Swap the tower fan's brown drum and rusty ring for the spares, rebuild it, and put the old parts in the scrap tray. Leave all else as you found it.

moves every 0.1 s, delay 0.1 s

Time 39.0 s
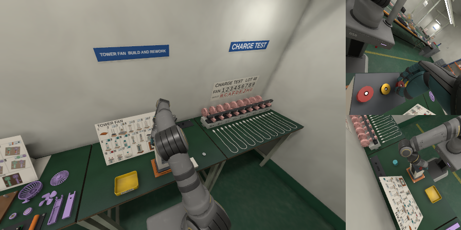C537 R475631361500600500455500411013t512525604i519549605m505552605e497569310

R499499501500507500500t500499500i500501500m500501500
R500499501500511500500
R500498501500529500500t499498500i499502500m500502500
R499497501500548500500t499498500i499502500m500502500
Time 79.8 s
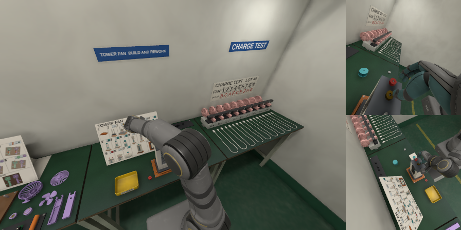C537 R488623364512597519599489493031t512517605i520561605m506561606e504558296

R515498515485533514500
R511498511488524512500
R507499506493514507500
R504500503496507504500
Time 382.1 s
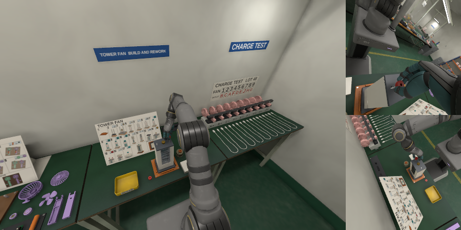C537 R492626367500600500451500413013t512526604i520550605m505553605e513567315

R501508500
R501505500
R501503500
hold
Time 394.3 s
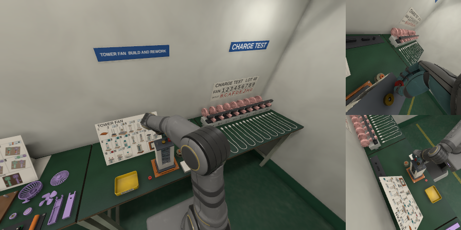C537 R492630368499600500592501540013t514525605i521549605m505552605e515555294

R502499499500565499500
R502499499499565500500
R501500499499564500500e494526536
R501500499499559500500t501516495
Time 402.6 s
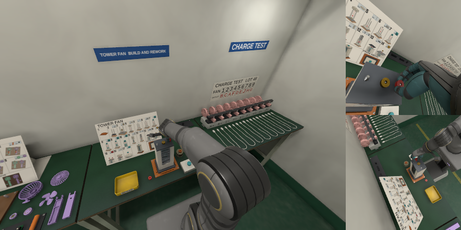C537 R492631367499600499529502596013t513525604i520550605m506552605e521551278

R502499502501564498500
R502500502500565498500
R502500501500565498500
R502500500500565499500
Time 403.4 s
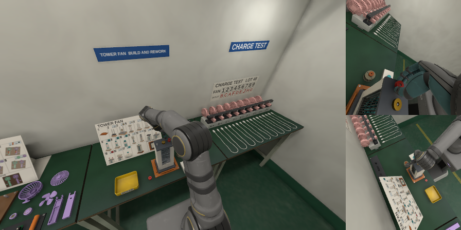C537 R493631367499600500596501473013t513525604i520549605m506552605e509563309

R501500499499559499500
R501499500499540499500
R501499500500520500500
Rt501510498i499497499m499494498
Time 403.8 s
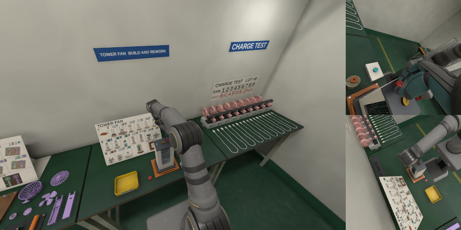C537 R493631367500600499568499427013t513525604i520549605m506552605e507569316

Rt500508498i499498499m499495498
hold
R500500500500499500500t500506499m500497499
R500500500500497500500t500502500i500499500m500499500
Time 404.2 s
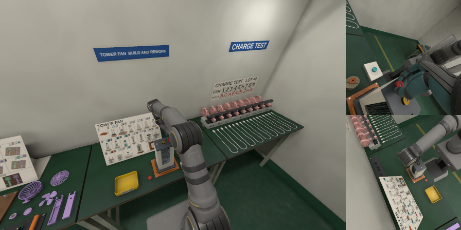C537 R493631367500600500568500426014t512524604i520550605m505552605e508569316

R500500500500496500500t500499500i501500500m500501500
R500499500500494500500t500499500i500501500m500501500
R500498500500488500500t500498500i500502500m500502500
R501498500500469500500t500498500i500503500m500503500
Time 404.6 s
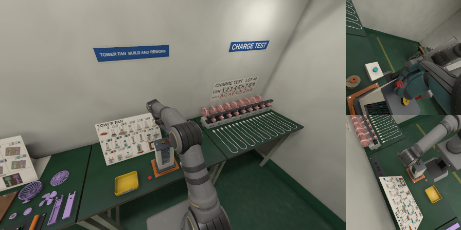C537 R493631367500600500573500432017t513522604i520551605m505553606e507568315

R501498500500450500500t500495500i500507500m500506500
R500498501500436500500
R500498501500432500500t500497500i500505500
R500498501500430500500t500501500
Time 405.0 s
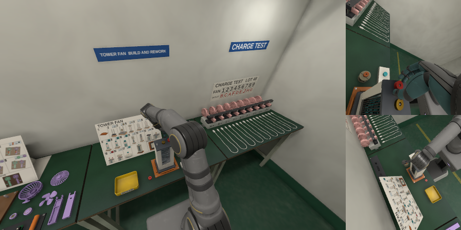C537 R493630367499600500598501481027t513518604i520557605m505559606e508563309

R501499501501430500500t500501500
R500499500501430500500
R500499500501431500500i500501500
R500500499500431500500
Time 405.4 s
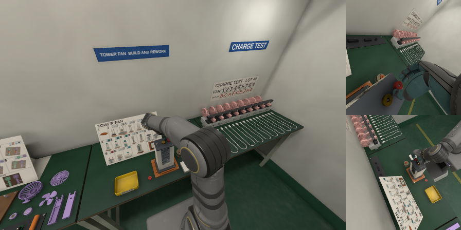C537 R492630368500600500573501569028t513519604i520559605m505559606e517553288

R500500500500433500500
R500499500500441500500
R500499501501450501500
R500499501501456501500
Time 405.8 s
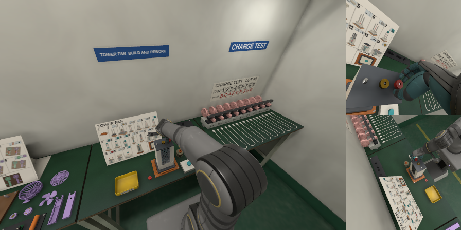C537 R492630367501600499507501600028t513519604i520560605m505559606e522551276

R501499502501459501500
R501499502500460501500
R501499502500460501500
R501499502500457500500
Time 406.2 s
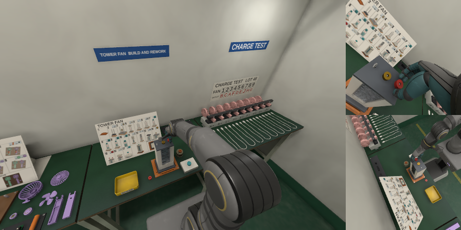C537 R492630367500600499465501594028t513519604i520560605m505559606e524551275

R500499501501452501500
R499498501501446501500
R499499501501439502500
R499499502501434501500
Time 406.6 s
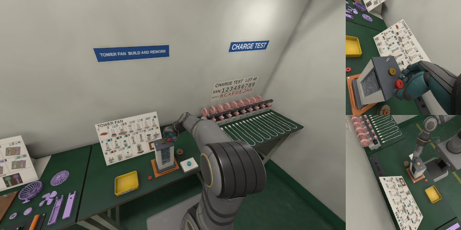C537 R492630367501600500414501551028t513519604i520560605m505559606e522552285

R500500501500431501500
R500500500500430501500
R501501499499430500500
R501501499499430500500
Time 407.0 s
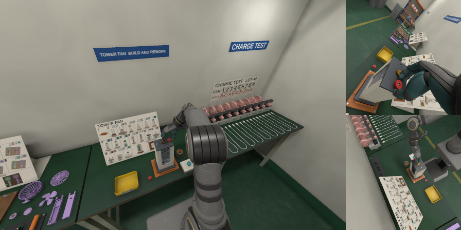C537 R492630367500600501404500471028t513519604i520560605m505559606e516558303

R501501500499430500500
R502502500499430500500
R501502500499431500500
R501502500499434499500
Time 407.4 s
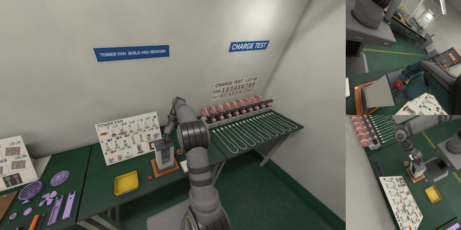C537 R492631367499600500458500409028t513519604i520560605m505559606e511568316

R500501500499452499500
R500500500500474499500
R501500500
hold
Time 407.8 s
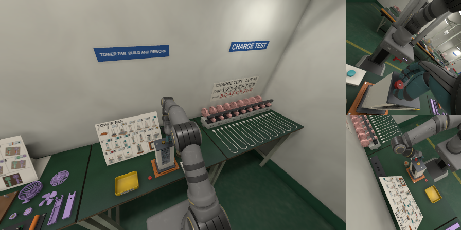C537 R493631367500600500498500400028t513519604i520560605m505559606e508571319

R501500501500500500500
hold
hold
R500500500t500502500i500499500m500497499
Rt500505500i500496500m500494499
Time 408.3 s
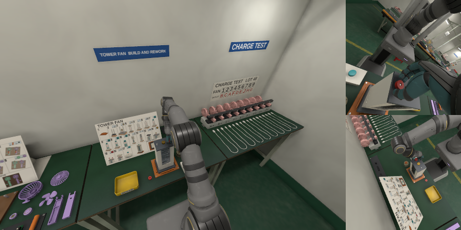C537 R493631367500600500499500400027t513519604i520560605m505559605e508571319

Rm500495500
Rt500504500i500496500m500496500
Rt500504500i500496500m500496500
Rt500504500i500496500m500495500
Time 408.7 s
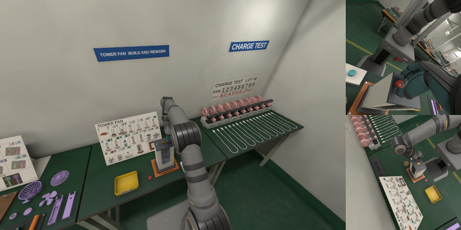C537 R492631367500600500499500400018t513524605i520555605m505553605e508571319

Rt500499500i500496500m501500500
Ri500496501m500501500
Ri500496500
Rt500502500i499500500m500498500
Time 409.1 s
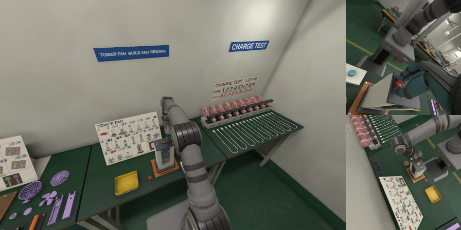C537 R492631367500600500499500400016t513523605i520551606m505553606e508571319

Rt500507499i499498499m500496499
Rt500508498m500496498
Rt500508498i499496499m500496498
R501500500500505500500t501509498i499495498m500495498
R500499500500513500500
R500499500500530500500t501509497
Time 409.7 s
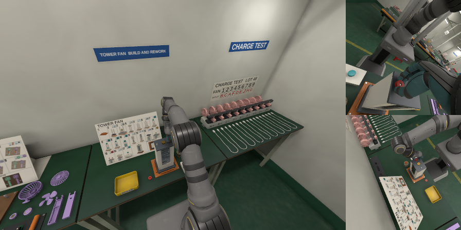C537 R492631367500600500493500400014t513525605i520550605m506553605e509571319

R500500500500546500500t501510497
R500500500500558500500m499494498
R500499500500563500500
R500499501500564500500t501511497
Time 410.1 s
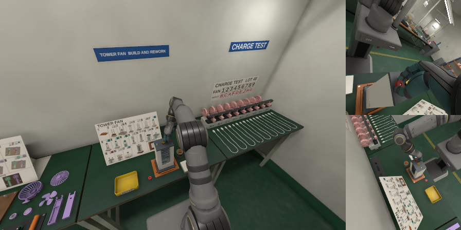C537 R492631367501600500437500423014t513525604i520550605m505552605e514565314

R500499501500564501500t501512496i499495498m500493497
R500499501500564501500t501513496i499494498
R500499501500564501500
R500499501500564500500m499493497
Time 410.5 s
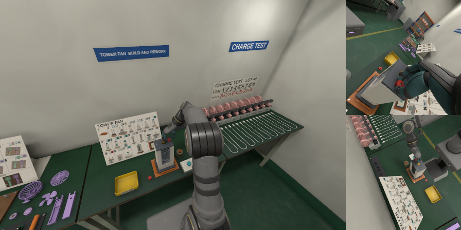C537 R492631367500600500401500489013t513525604i520550605m506552605e518557300

R500499502500564500500
R501499502500564500500
R501500502500563500500
R501500501500557500500
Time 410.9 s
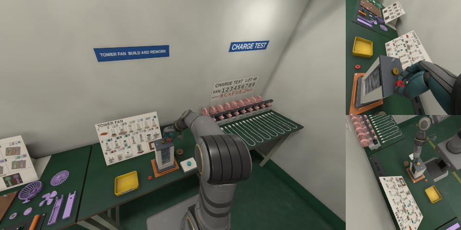C537 R492631367500600499416501554013t513525604i520550605m505552605e521552287

R502499502501548500500
R501499502501542500500
R501499501501539499500
R501500501500539500500
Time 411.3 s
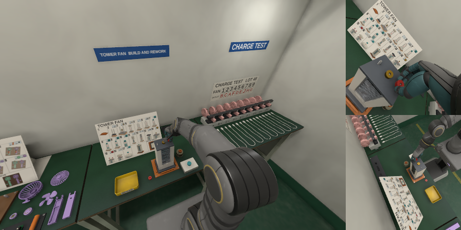C537 R492631367500600499460501591013t513526604i520551605m505553605e524551277

R501500501500539500500
R502500502500542500500
R502500502501549499500
R502499502501557499500
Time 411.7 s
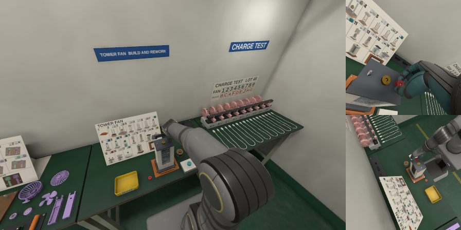C537 R492631367500600498506502600013t513526604i520551605m505553605e522551276

R502499502501562499500
R502499502501564499500
R502499501501565499500t499512496
R502499500501565499500
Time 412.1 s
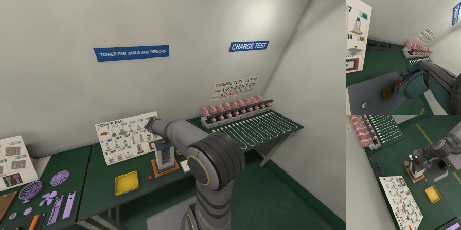C537 R492631367500600499571501570013t513525604i520550605m505552605e518552286

R502500500500565500500
R502500499500564500500
R502500499499564500500
R502499499499564499500
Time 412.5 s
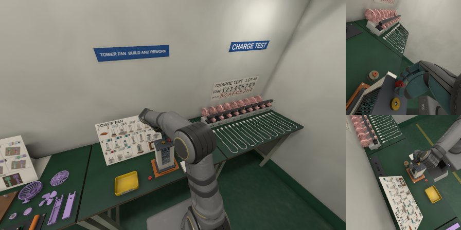C537 R493631367499600500600501500013t512525604i520549605m505552605e511559302

R501499499499564499500
R501499499499557499500
R501499499500538500500t502513496i499496499
R501499499500518500500
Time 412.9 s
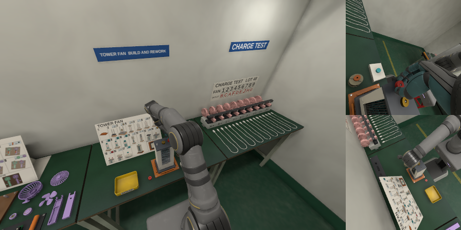C537 R493631367500600500574500433013t511525604i520549605m505552605e507568314

hold
hold
hold
R500499500500498500500t501509498i500497499m500496498
R500499500500496500500t500502500i500499500m500499500
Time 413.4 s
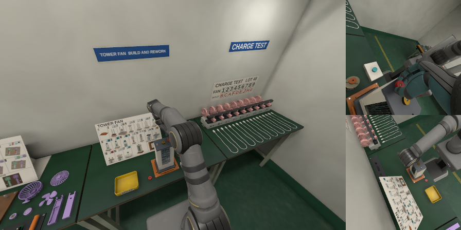C537 R493631367500600500568500427013t512525604i520550605m505552605e507569316

R500499500500494500500t500499500i500501500m500501500
R501498500500489501500t500499500i500502500m500501500
R501498500500471501500t500498500i500502500m500502500
R501497500500452500500t500498500i500503500m500503500e506481478
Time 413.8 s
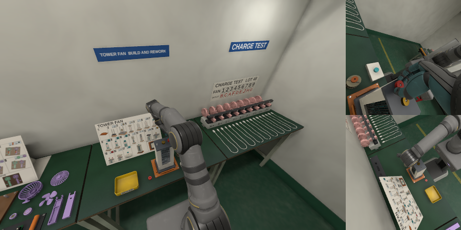C537 R493631367500600500578500438018t512522605i520552605m505554605e507568314

R500498500500438500500t500495500i500507500m500506500
R500498500500432500500t500495500
R500499501500430500500t500497500i500505500
R500499501501430500500t501500500
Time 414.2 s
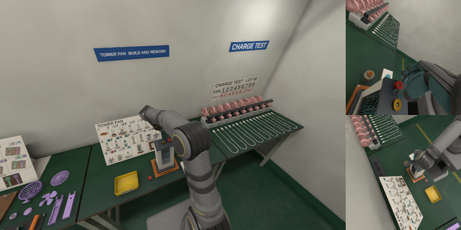C537 R493631367499600499599501510029t512518605i520558605m505559605e511559302

R500499501501430500500
R500499500501431500500
R500499500500431500500t500501500
R500500499500432500500
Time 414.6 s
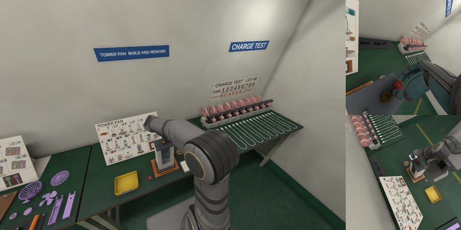C537 R492631368500600499559501581028t513519605i520559605m505560605e518552285

R500499500500440501500
R500499501501449501500
R500499502501456501500
R501499502501458501500
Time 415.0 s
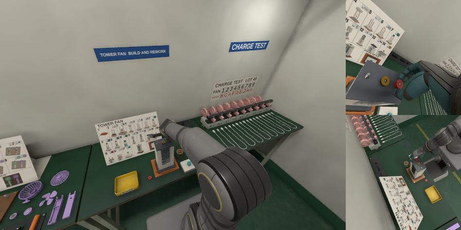C537 R492631367500600499496501600028t513519605i520559605m505560605e522551275

R501499502500459501500
R501499502500460501500
R500499501500458500500
R500499501501453501500
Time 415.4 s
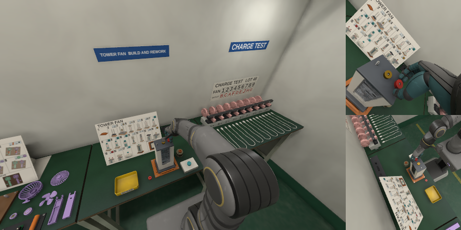C537 R492631367500600499455501589028t513519605i520559605m505560605e524551276

R499499501501447501500
R499499502501440502500
R499499502501434501500
R500499501500431501500
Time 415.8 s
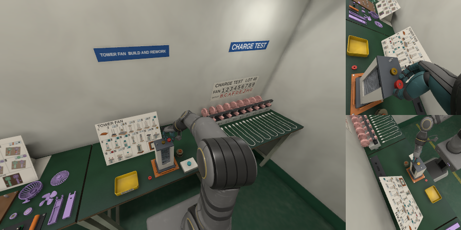C537 R492630367501600500406501535028t513519605i520559605m505560605e521553289

R501500500500430501500
R501500499499430501500
R501501499499430500500
R502501500499430500500
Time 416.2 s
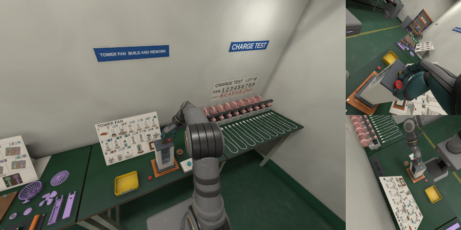C537 R492630367500600501411500454028t513519605i520559605m505560605e516560307

R501502500499431500500e482530536
R502502500499431500500
R501503500500432499500
R501501500500449499500
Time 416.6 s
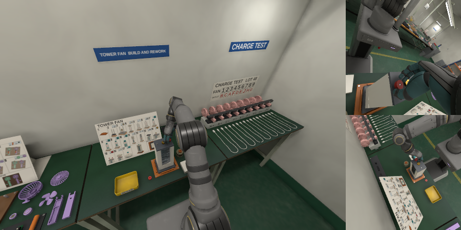C537 R493631367499600500475500403028t513519605i520559605m505560605e510570317

R500500500500472499500
hold
hold
R500500501500500500500
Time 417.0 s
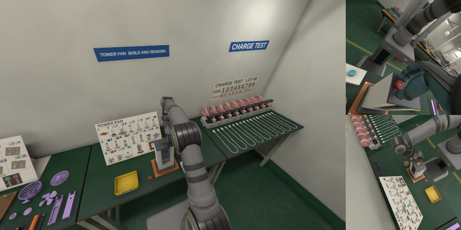C537 R493631367500600500499500400028t513519605i520559605m505560605e508571319

hold
hold
R501500500t500502500i500499500m500498500
Rt500505500i500495500m500495500
Rt500505500m500495500
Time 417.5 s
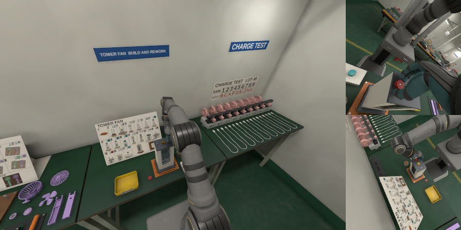C537 R492631367500600500499500400026t513520605i520559605m505559605e508571319

Rt500505500i500495500m500495500
Rt500504500i500495500m500495500
Rt500499500i500495500m500495500
Ri500495500m500500499
